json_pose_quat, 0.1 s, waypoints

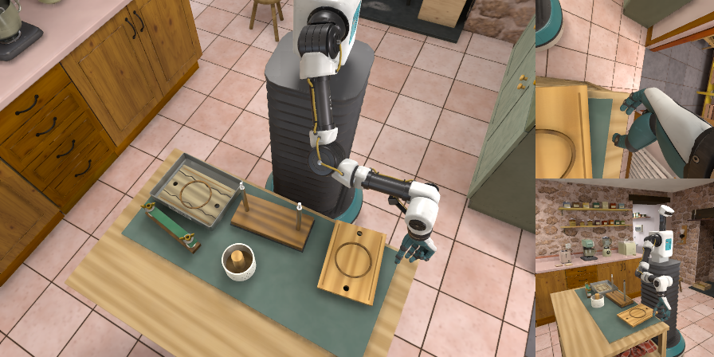R 433 -534 59, -15 -56 -82, 61 60 -52, 46, tips 15 16 124, 24 77 125, 7 77 125, -10 40 66, -22 39 60. Base. Camera 236 -1026 1167, -24 47 -85, 92 38 -5
{"arm": {"position": [0.433, -0.534, 0.059], "rotation": [0.027, 0.330, 0.894, -0.302], "gripper": 0.046, "thumb": [0.015, 0.016, 0.124], "index": [0.024, 0.077, 0.125], "middle": [0.007, 0.077, 0.125], "ring": [-0.010, 0.040, 0.066], "little": [-0.022, 0.039, 0.060]}, "base": [0.000, 0.000, 0.000]}

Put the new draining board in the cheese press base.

{"arm": {"position": [0.402, -0.555, 0.063], "rotation": [-0.027, 0.458, 0.852, -0.253], "index": [0.023, 0.077, 0.125], "middle": [0.007, 0.076, 0.125], "ring": [-0.010, 0.040, 0.067], "little": [-0.021, 0.039, 0.059]}}
